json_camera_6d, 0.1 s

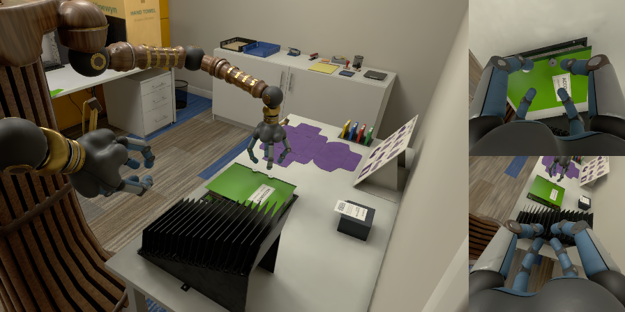R -212 35 732, 37 17 91, 65 65 -39, 28, tips 0 -23 178, 24 1 179, 0 24 179, -23 0 179. L 143 16 1398, -1 86 51, 100 0 1, 79, tips 0 50 179, 49 0 179, 0 -49 179, -49 0 179. Base. Camera 896, 6 -85 -53
{"right": {"position": [-0.212, 0.035, 0.732], "rotation": [0.662, -0.738, -0.129, 0.650, 0.652, -0.391], "gripper": 0.028, "thumb": [0.000, -0.023, 0.178], "index": [0.024, 0.001, 0.179], "middle": [0.000, 0.024, 0.179], "ring": [-0.023, 0.000, 0.179]}, "left": {"position": [0.143, 0.016, 1.398], "rotation": [-0.009, -0.511, 0.860, 1.000, 0.005, 0.014], "gripper": 0.079, "thumb": [0.000, 0.050, 0.179], "index": [0.049, 0.000, 0.179], "middle": [0.000, -0.049, 0.179], "ring": [-0.049, 0.000, 0.179]}, "base": [0.000, 0.000, 0.000]}

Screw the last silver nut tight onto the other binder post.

{"right": {"position": [-0.213, 0.033, 0.732], "rotation": [0.662, -0.738, -0.129, 0.650, 0.651, -0.392], "gripper": 0.028, "thumb": [0.000, -0.023, 0.178], "index": [0.024, 0.001, 0.179], "middle": [0.000, 0.025, 0.180], "ring": [-0.024, 0.000, 0.179]}, "left": {"position": [0.101, -0.010, 1.400], "rotation": [-0.009, -0.466, 0.885, 0.998, -0.057, -0.020], "gripper": 0.080, "thumb": [0.000, 0.050, 0.179], "index": [0.050, 0.000, 0.179], "middle": [0.000, -0.050, 0.179], "ring": [-0.050, 0.000, 0.179]}, "base": [0.000, 0.000, 0.000]}
